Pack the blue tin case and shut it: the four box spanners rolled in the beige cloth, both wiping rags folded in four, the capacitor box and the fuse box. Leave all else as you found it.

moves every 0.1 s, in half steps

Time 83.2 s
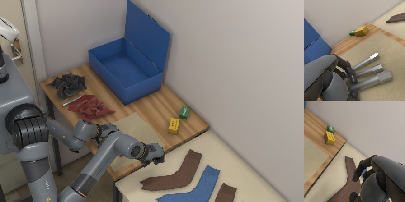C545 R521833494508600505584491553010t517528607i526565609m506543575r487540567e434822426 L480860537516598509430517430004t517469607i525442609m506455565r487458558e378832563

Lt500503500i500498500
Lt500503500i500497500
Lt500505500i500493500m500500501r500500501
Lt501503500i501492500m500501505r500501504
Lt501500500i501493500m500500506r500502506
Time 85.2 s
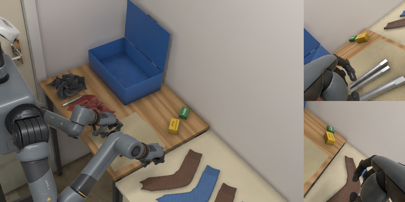C545 R521834494508600505584491553010t517528607i526565609m506543575r487540567e434822426 L477846542512599506421513441011t517473608i526435609m506456575r487460567e377832568

L482460531499526506500e497490560
L485468526499520506500e502486557
L491478517499514504500
L495488507
L498496502500502502500
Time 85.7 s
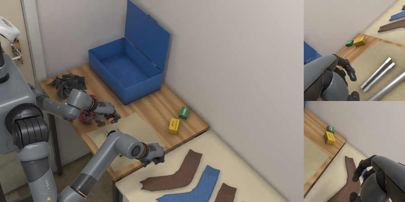C545 R521833494508600505584491553010t517528607i526565609m506543575r487540567e434822426 L473839548509600504411509454011t517473608i526435609m506456575r487460567e376830579

L500500500
hold
hold
hold
R500496500 L500494500
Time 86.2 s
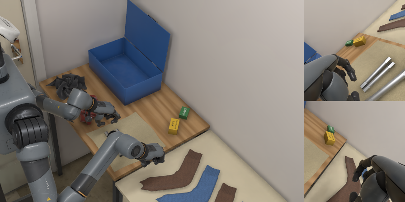C545 R521833494508600505584491553010t517528607i526565609m506543575r487540567e434822426 L473839548508600504411509455011t517473608i526435609m506456575r487460567e376830578

R500486500e501484496 L500486500e502486500
R500474500e501468496 L500474500e500472502
R498462500e498460498 L500464500e500462502
R498454500e502460500 L498454500e502460500
R500448500e506458501 L498448500e504458499
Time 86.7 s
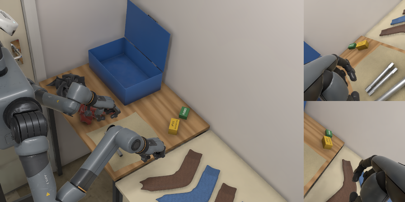C545 R521824494508600505584491553010t517528607i526565609m506543575r487540567e435814425 L473829548508600504411509455011t517473608i526435609m506456575r487460567e377822579

R502454500e504458501 L500454500e502458498
R500456500e500458500 L502456500e502458498
R500458500e500458500 L500458500e500458500
R500458500e500458500 L498458500e500458500
R500458500e500458500 L500458500e500458500
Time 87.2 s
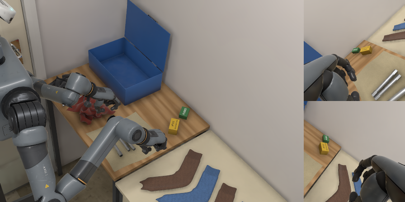C545 R521812494508600505584491553010t517528607i526565609m506543575r487540567e435802425 L473817548508600504411509455011t517473608i526435609m506456575r487460567e377811578

R500458500e500458500 L500458500e500458500
R500460500e500458500 L500460500e500460500
R500462500e498460500 L500462500e498460500
R498460500e498460500 L500460500e500460500
R498460500e498460500 L500460500e500460500
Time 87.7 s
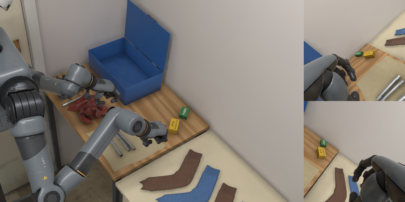C545 R521800494508600505584491553010t517528607i526565609m506543575r487540567e435791425 L473806548508600504411509455011t517473608i526435609m506456575r487460567e377799578

R500460500e500460500 L500460500e500460500
R500460500e500460500 L500462500e500460500
R500460500e500460500 L500460500e500460500
R500464500e498460500 L500464500e498460502
R500472500e494460501 L498472500e494460501
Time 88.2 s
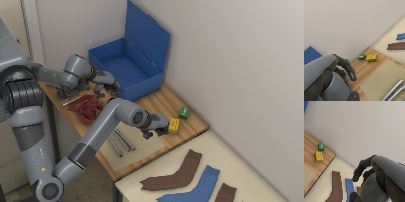C545 R521790494508600505584491553010t517528607i526565609m506543575r487540567e435780425 L473795548508600504411509455011t517473608i526435609m506456575r487460567e377788578

R500482500e494474501 L498484500e494472501
hold
L500498502
hold
hold
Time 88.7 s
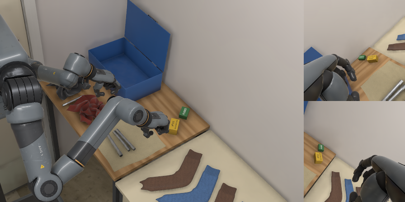C545 R521789494508600505584491553010t517528607i526565609m506543575r487540567e434777425 L473794548508600504411509455011t517473608i526435609m506456575r487460567e376785579

L500498500
L498500502500498500500t500499500
L492510511500490500500
L484522524500482500500
L476532534500474500500
L471538539500468500500
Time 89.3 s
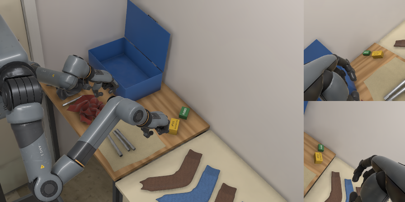C545 R521789494508600505584491553010t517528607i526565609m506543575r487540567e434777425 L471798551508600504416509446010t517472608i526435609m506456575r487460567e372786578

L468540541500466500500
L468540541500466502500
L470540541500468502500
L470542541500468502500e474504495
L468542541500466502500e474502495
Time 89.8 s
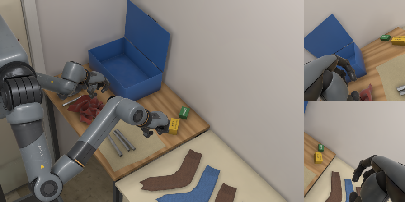C545 R521789494508600505584491553010t517528607i526565609m506543575r487540567e434777425 L462809563505600505437507423010t517472608i526435609m506456575r487460567e363788576

L470540541500466500500e477502492
L470540541500466500500
L468540543500466502500
L468540541500468502500
L470540541500468500500
